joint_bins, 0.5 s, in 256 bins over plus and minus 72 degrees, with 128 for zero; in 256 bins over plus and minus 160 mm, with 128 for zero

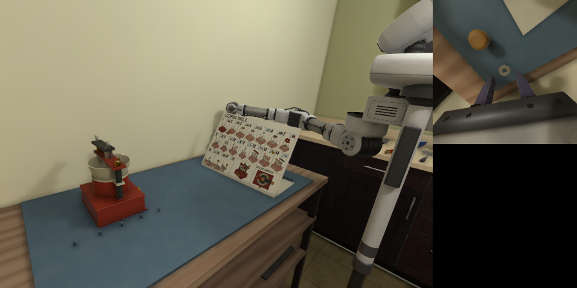R joints 33 92 -89 58 -89 92 -133, 903 -55 963, 0 0 -100, 40 92 0, 44. Torso joints 678. Base. Camera 111 942 1362, 64 -71 -30, -73 -68 7

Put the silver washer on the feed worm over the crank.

128 124 125 129 126 123 128 101 128 128 128 128
